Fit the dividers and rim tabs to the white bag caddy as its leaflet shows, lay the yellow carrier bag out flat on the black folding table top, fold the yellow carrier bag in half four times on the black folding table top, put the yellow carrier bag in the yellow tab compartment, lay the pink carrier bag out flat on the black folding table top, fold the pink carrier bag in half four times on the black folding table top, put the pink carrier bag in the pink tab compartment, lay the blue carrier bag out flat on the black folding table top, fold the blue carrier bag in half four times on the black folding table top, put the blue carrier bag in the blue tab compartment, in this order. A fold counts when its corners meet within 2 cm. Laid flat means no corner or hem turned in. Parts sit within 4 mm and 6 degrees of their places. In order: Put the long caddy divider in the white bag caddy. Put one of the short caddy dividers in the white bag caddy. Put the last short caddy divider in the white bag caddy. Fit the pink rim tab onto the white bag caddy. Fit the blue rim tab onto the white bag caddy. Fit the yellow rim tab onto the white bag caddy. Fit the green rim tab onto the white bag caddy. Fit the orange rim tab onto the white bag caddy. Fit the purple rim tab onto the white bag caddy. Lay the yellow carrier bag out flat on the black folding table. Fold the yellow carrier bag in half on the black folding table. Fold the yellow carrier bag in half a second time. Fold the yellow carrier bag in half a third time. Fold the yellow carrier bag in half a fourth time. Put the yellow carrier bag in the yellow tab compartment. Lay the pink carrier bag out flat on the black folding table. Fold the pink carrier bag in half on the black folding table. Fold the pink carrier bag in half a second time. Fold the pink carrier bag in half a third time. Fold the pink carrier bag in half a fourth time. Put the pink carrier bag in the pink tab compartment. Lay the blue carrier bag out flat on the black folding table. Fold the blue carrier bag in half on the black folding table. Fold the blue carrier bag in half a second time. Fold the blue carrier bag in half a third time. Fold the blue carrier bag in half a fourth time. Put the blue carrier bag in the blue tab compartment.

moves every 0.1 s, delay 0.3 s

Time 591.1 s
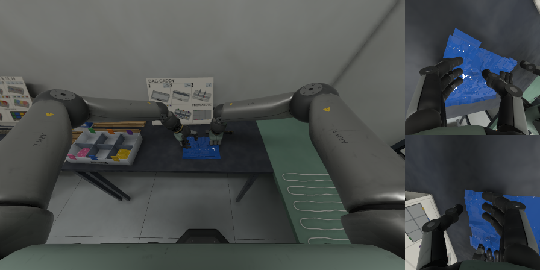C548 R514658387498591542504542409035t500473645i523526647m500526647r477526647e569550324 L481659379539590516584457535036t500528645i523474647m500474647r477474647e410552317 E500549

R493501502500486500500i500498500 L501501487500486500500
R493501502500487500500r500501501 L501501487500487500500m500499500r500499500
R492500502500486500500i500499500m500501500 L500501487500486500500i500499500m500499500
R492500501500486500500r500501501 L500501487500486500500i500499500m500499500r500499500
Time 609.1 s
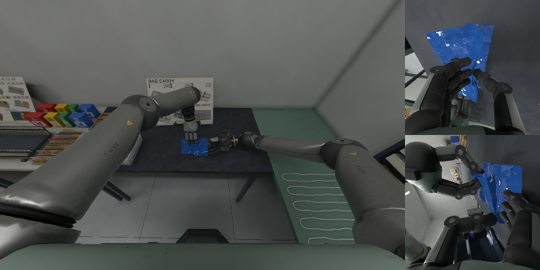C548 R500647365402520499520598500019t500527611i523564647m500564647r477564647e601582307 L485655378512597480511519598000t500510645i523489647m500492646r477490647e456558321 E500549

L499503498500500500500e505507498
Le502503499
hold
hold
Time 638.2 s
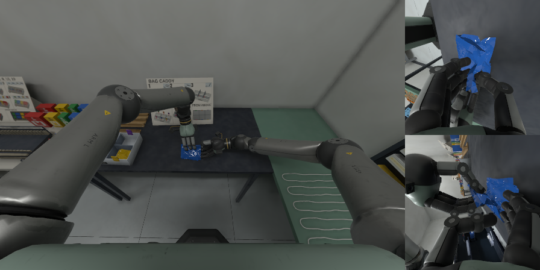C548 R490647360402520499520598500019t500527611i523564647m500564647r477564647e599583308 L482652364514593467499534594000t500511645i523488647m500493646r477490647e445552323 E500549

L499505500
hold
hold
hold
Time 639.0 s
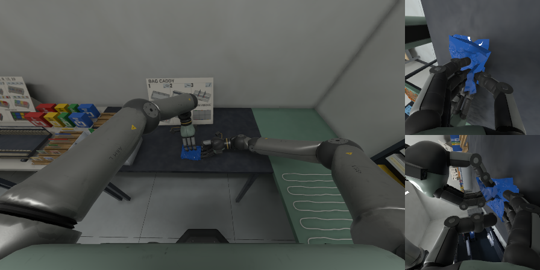C548 R490647360402520499520598500019t500527611i523564647m500564647r477564647e599583308 L482657367515591462499538592000t500511645i523488647m500493646r477490647e456560321 E500549

hold
L498501500503499499500t500502500i500501500m500495501r500499500
L498502502506498498500t500507500i500497500m500491501r500495500
L497501503508498497500t500512500i500494500m500486500r500492500
L497500503509499497500t500512500i500490500m500487500r500489500
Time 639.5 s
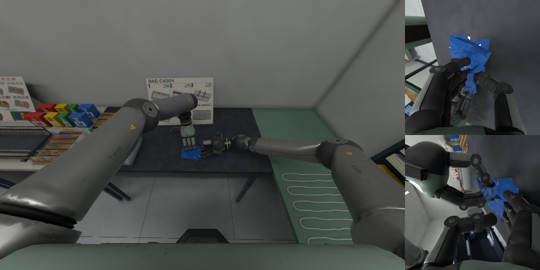C548 R490647360402520499520598500019t500527611i523564647m500564647r477564647e599583308 L482657367515591462498538592000t500511645i523488647m500493646r477490647e455560321 E500549

L498499503510499496500t500512500i500489500m500489500r500488500
L498499503510498496500i500491500m500493500
L498498503512498495500
L498499502512498494500
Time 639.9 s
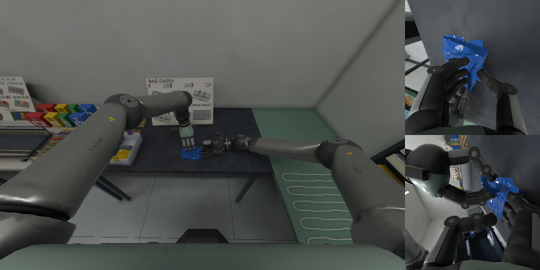C548 R490647360402520499520598500019t500527611i523564647m500564647r477564647e599583307 L481658369519594473497528596020t500519645i523483647m500482646r477484647e442557322 E500549

L498499500511498495500
L498500498511498496500
L499500498510499496500
L499500498509499496500
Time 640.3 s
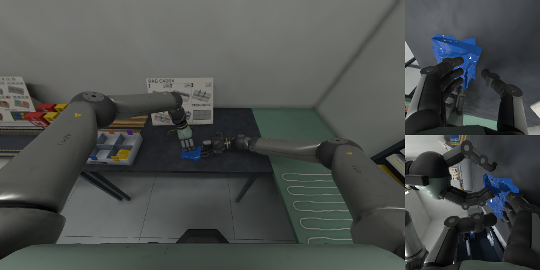C548 R490647360402520499520598500019t500527611i523564647m500564647r477564647e599583308 L481658371526596490496511599034t500527645i523475647m500475647r477475647e424556321 E500549

L499500499509499497500
L499500498508499497500
R502499499
R503497499 L499500499502500499500
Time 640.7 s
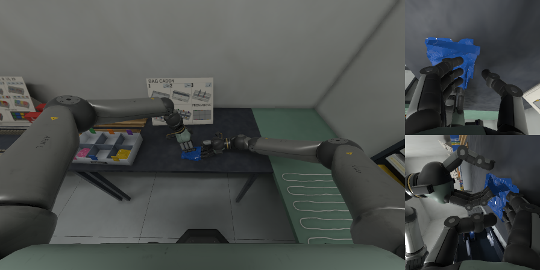C548 R490647361402520499520598500019t500527611i523564647m500564647r477564647e599583308 L481659371531595505494496600035t500527645i523474647m500475646r477475647e412557317 E500549

R505496499
R507497498
R511498498
R514498499
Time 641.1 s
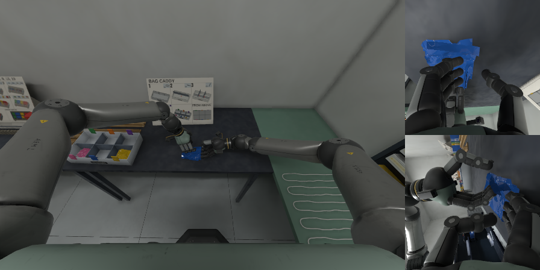C548 R491647361402521499521598500020t500527611i523565647m500565647r477565647e600583307 L481659371533593512493489599035t500527645i523474647m500475646r477475647e407558315 E500549

R516498500 L500499499500500502500
R517498499 L500499499501500504500
R517497499 L501500499502499508500
R517494499 L502500498502498512500
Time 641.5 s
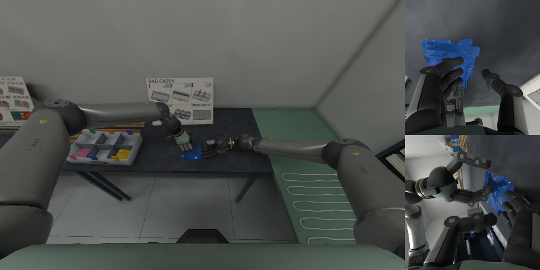C548 R495646360402521499521598500021t500527611i523566647m500565647r477565647e603582306 L481659371534593513493489599035t500527645i523475647m500475646r477475647e406558315 E500549

R518489499 L503500498503498513500
R520485499 L503501499503498513500
R520482498 L502502499503498513500
R519481498 L502501499503498512500
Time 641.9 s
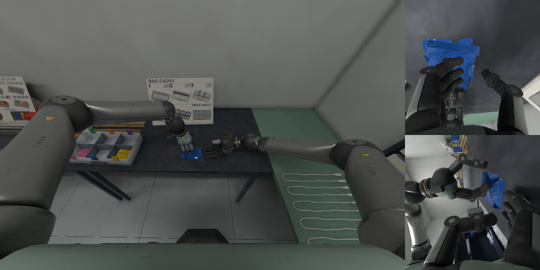C548 R502645360402520499520598500021t500527611i523566647m500566647r477565647e607580304 L481659371525596515493487599035t500527645i523475647m500475646r477475647e412556318 E500549

R512487499 L501500499502499508500
L500500499
hold
hold
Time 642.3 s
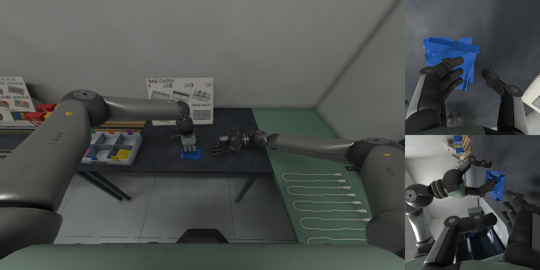C548 R512638360402520499520598500021t500527611i523566647m500566647r477565647e614574301 L481660371504598519493481598035t500527645i523475647m500475646r477475647e424554321 E500549

hold
hold
R500499499
L500500500
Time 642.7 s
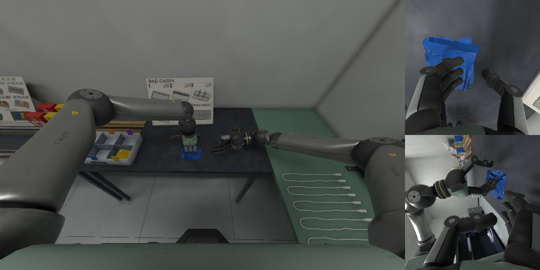C548 R513636361402520499520598500021t500527611i523566647m500566647r477565647e614574300 L482660371501598520494480598035t500527645i523475647m500475646r477475647e426554321 E500549

hold
hold
hold
L499490499
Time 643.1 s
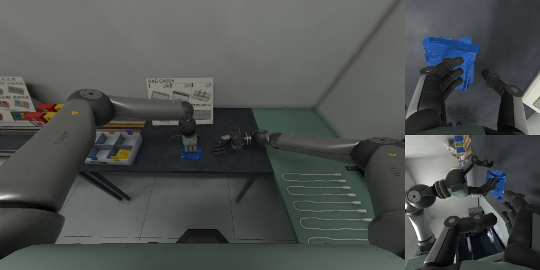C548 R513636361402520499520598500021t500527611i523566647m500566647r477565647e614574300 L482660371501598520494480598035t500527645i523475647m500475646r477475647e426554321 E500549

L499482499
L499483499500500500500
L500488497500501500500
L505493491500503500500
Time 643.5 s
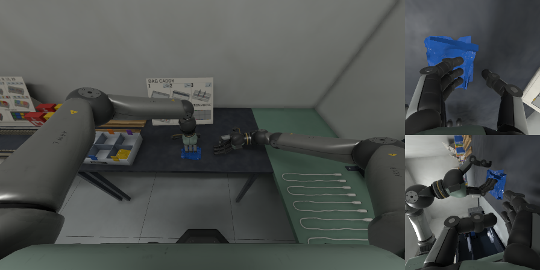C548 R513636361402520499520598500021t500527611i523566647m500566647r477565647e614574300 L482657371501598520494480598035t500527645i523475647m500475646r477475647e426553321 E500549

L510497483500505501500
L514498477500507501500
L516498474500507501500
L512499478500506501500
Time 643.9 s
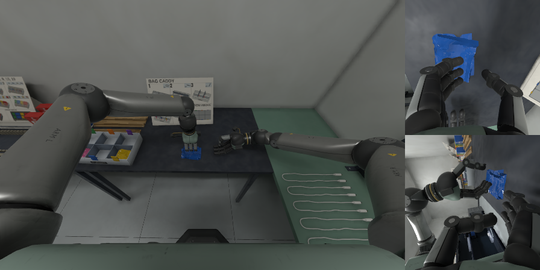C548 R513636361402520499520598500021t500527611i523566647m500566647r477565647e614574300 L483653369501598520497480598035t500527645i523475647m500475646r477475647e424550321 E500549

L507500485500506500500
L503504493
L500508498
L499511499
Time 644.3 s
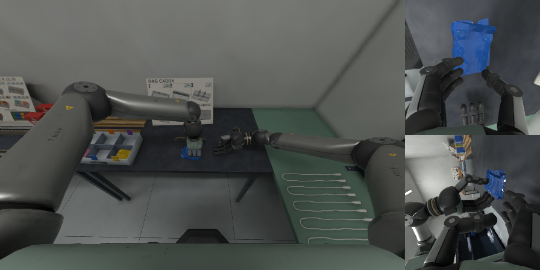C548 R513636361402520499520598500021t500527611i523566647m500566647r477565647e614574301 L489653359501598520507480598035t500527645i523475647m500475646r477475647e426549322 E500549

L500513499
L500512499
L499508500
hold
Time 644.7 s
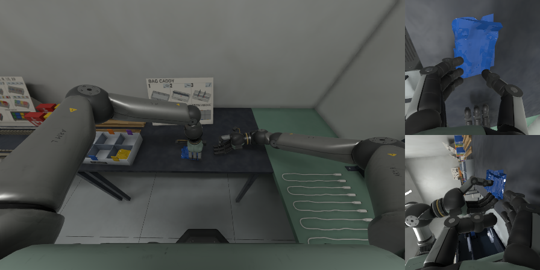C548 R513636361402520499520598500021t500527611i523566647m500566647r477565647e614574300 L490657358502598519509481598035t500527645i523475647m500475646r477475647e427551322 E500549

L499497499
L499487499
L499479500
L498482501
